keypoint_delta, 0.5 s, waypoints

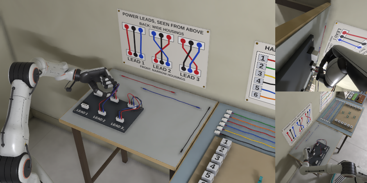R -192 1188 1409, 66 35 -66, 70 1 71, 0, tips 25 55 154, 26 75 157, 9 64 89, -14 61 79, -31 59 72. Base. Camera 2030, -4 64 77, 100 6 0

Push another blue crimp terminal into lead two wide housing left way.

R496500500t501506498i500496498m500500500r500500500l501499501 B501500500
